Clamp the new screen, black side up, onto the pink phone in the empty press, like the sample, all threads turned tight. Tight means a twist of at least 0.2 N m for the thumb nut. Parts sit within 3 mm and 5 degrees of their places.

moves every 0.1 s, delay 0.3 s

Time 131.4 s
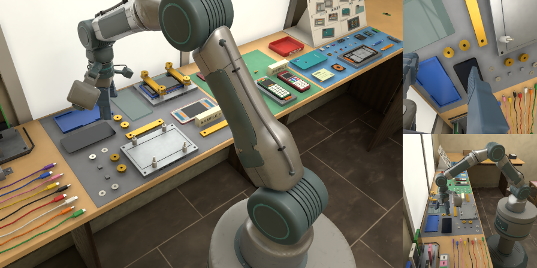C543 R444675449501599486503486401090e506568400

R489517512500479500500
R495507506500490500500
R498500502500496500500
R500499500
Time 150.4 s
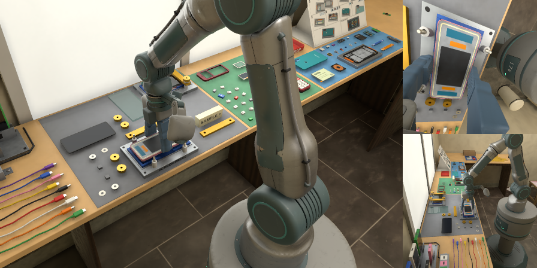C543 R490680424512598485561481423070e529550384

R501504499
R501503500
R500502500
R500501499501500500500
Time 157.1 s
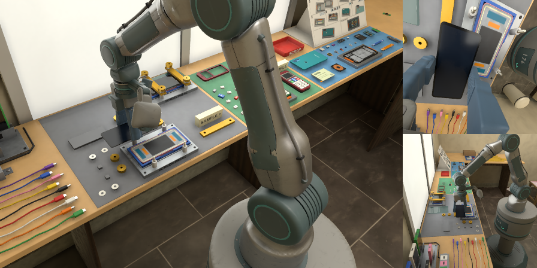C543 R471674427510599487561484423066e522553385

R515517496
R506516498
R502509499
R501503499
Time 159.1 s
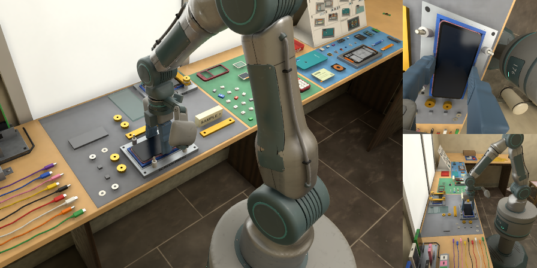C543 R490682424509599489562486422066e529549383

hold
hold
hold
R501498499
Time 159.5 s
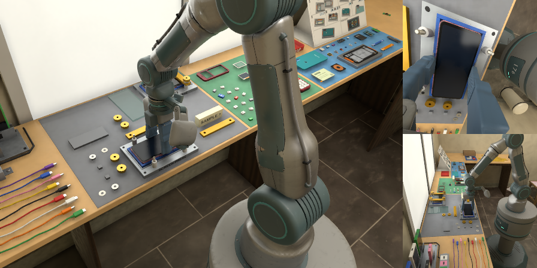C543 R490682424509599489562486422069e529549383

hold
hold
hold
hold
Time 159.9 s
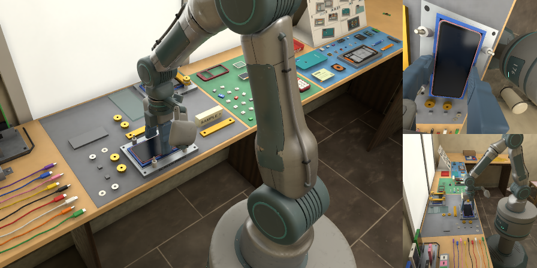C543 R490682424509599488562485423070e529550383

hold
R500499500
R500499501
hold
hold
R500499499
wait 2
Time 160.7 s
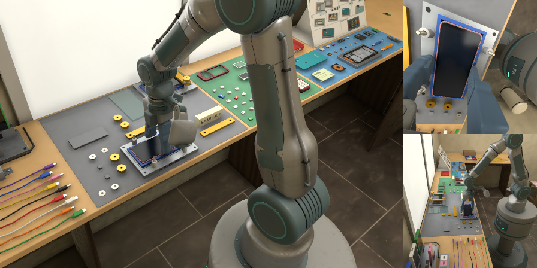C543 R490682424509599488562485423070e529550384

hold
R501498499
R501496499
R501489500501499500500
R499482504501496500520
R496481519501485501500
R493484535502475502500
R491491545503469503500
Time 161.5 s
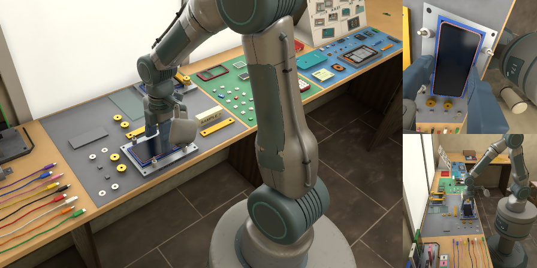C543 R490680424509599488562485423070e530549383

R490496547503466503500
R490499549502465503500
R489501549502465504500
R489509549502465505500
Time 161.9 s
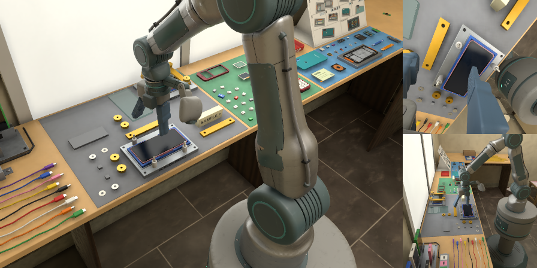C543 R486674438509599494584489447090e529550386

R489517547502466505500
R491522542501469504500
R492521534501474503500
R495514522501484502500
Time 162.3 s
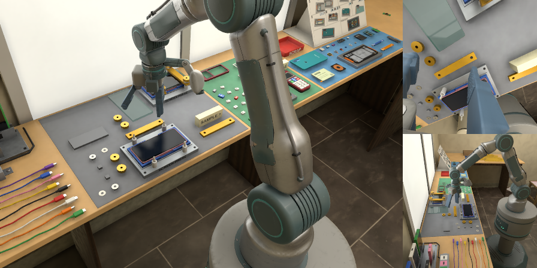C543 R480676459505600498600495497090e524557397

R497505510501492502500
R499500503
hold
R500499499501500500500
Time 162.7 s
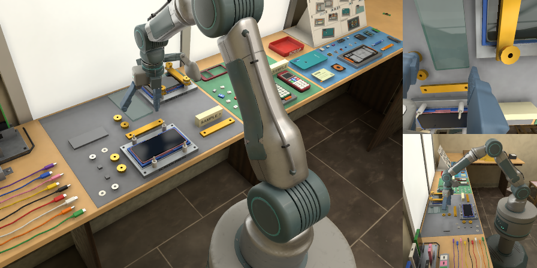C543 R477684473501600499595499533090e520566409

hold
hold
hold
hold
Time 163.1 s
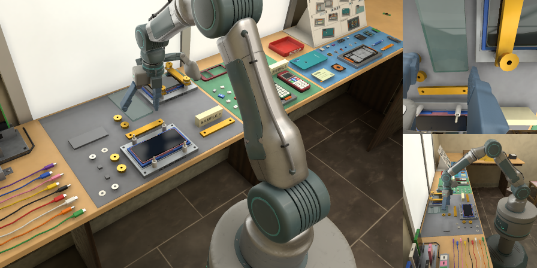C543 R476685475500600499593500537090e520566410

R500501498
R499503497
R499505498
R499505499
R500504499
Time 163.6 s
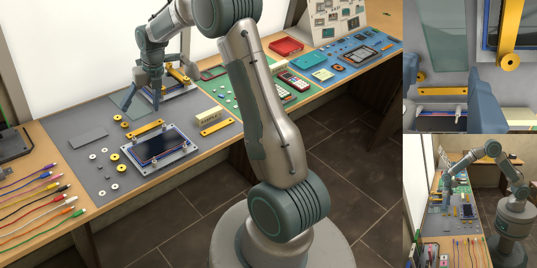C543 R476685475500600500593500537090e520566409

R501502499
R501501499
R500500498
R498500496
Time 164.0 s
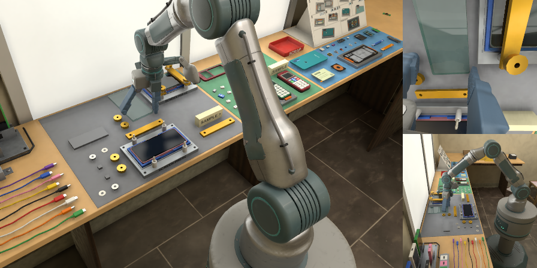C543 R475688474500600500593500537090e519567410

R496499494
R494498491
R493498489
R494499491
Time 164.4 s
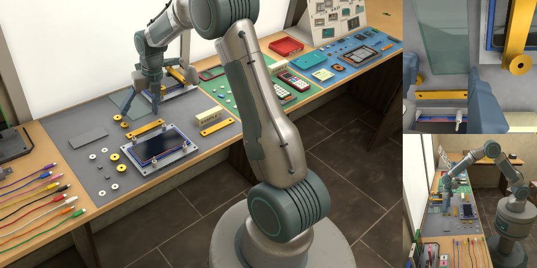C543 R475689474500600500593500537090e519567410

R497499495
hold
hold
hold
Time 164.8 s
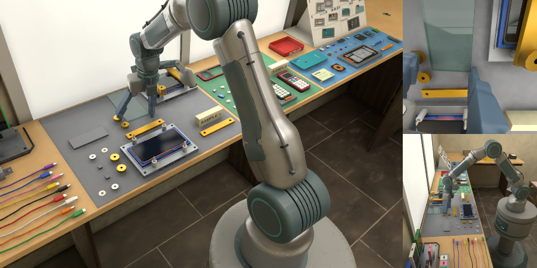C543 R473689470500600500593500537090e518567408

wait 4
R501497499
R502495499
R502490499
R501486499
R499488501500500499500
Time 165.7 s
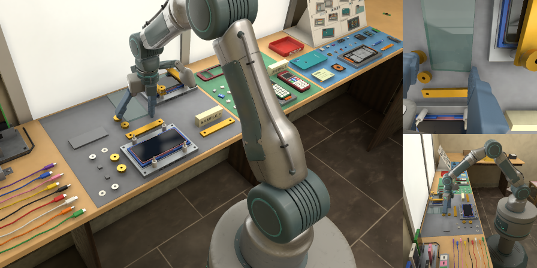C543 R473689470500600500593500537090e518566408

R497493505501498498500
R489497518502493495500
R482498530503488492500
R479499535504487491500
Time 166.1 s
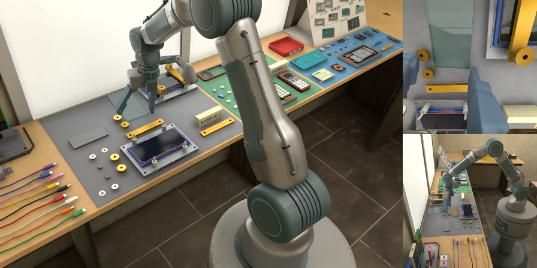C543 R473684471500600500593500537090e519565407

R481499531505488492500
R488500520504492495500
R494502509502496498500
R498501503
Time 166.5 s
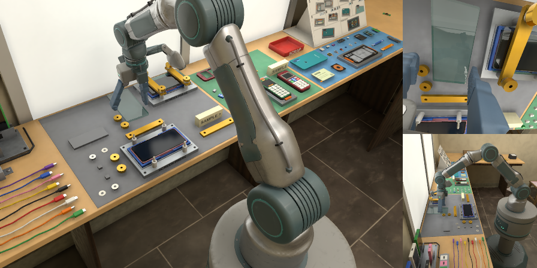C543 R466684482510599505586489550090e511574412

hold
hold
hold
hold
